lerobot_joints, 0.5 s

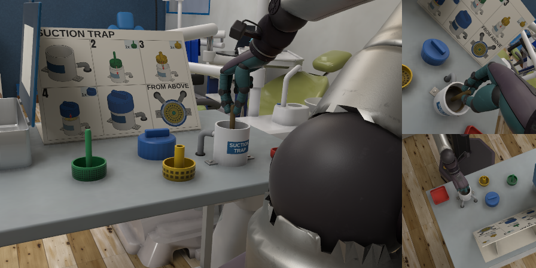R joints 95 47 69 91 -35 38 -17, 471 -369 123, 0 0 -100, 99 -14 0, 4, tips 15 37 124, 24 56 126, 6 56 125, -10 40 62, -21 39 56. Torso joints 625. Camera -52 284 312, 66 -70 -29, -72 -70 5
{"j1.pos": 95.0, "j2.pos": 47.3, "j3.pos": 68.8, "j4.pos": 91.0, "j5.pos": -34.8, "j6.pos": 37.5, "j7.pos": -17.3, "grip.pos": 4, "thumb_x.pos": 14.9, "thumb_y.pos": 37.4, "thumb_z.pos": 124.4, "index_x.pos": 23.7, "index_y.pos": 56.5, "index_z.pos": 125.7, "middle_x.pos": 5.9, "middle_y.pos": 56.5, "middle_z.pos": 125.2, "ring_x.pos": -10.0, "ring_y.pos": 40.0, "ring_z.pos": 62.1, "little_x.pos": -20.9, "little_y.pos": 39.2, "little_z.pos": 55.8, "t1.pos": 625.1}

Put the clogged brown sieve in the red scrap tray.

{"j1.pos": 98.7, "j2.pos": 42.7, "j3.pos": 74.3, "j4.pos": 84.5, "j5.pos": -29.5, "j6.pos": 47.6, "j7.pos": -19.4, "grip.pos": 0, "thumb_x.pos": 15.9, "thumb_y.pos": 44.7, "thumb_z.pos": 122.3, "index_x.pos": 22.8, "index_y.pos": 51.8, "index_z.pos": 124.4, "middle_x.pos": 6.5, "middle_y.pos": 53.9, "middle_z.pos": 123.9, "ring_x.pos": -9.9, "ring_y.pos": 41.6, "ring_z.pos": 58.4, "little_x.pos": -20.9, "little_y.pos": 40.2, "little_z.pos": 53.8, "t1.pos": 625.2}
